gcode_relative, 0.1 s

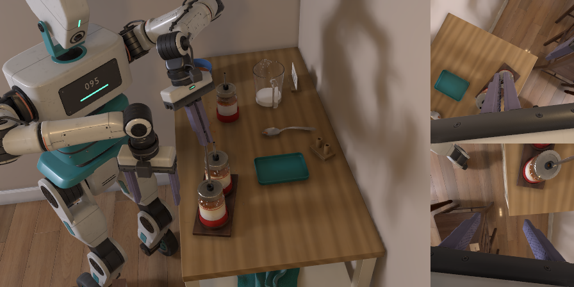R 514 -107 256, 0 0 -100, 82 57 0, 92. L 528 69 340, 35 -5 -94, -11 -99 1, 7. Base. Camera 1215 -547 1163, -54 51 -67, 73 67 -8

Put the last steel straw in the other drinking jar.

T2 G91 G1 X-0.5 Y-0.1 Z-5.8 A0.0 B0.0 C0.0 S5.4
